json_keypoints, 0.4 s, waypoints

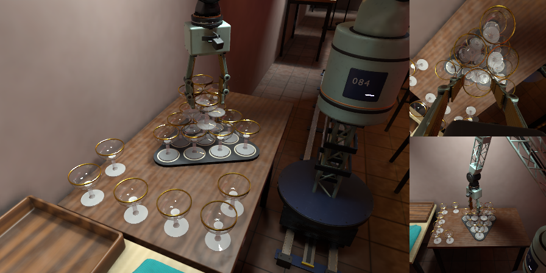R 495 -490 217, 0 0 -100, -64 77 0, 87. Base. Camera 1268 -163 647, -75 -33 -57, -40 92 0
{"arm": {"points": [494.8, -489.9, 336.5, 528.9, -531.2, 216.5, 460.4, -448.5, 216.6]}, "base": [0.0, 0.0, 0.000]}

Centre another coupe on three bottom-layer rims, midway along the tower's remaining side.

{"arm": {"points": [494.8, -489.9, 335.5, 534.3, -537.7, 215.4, 455.0, -441.8, 215.6]}, "base": [-0.2, 0.0, 0.000]}
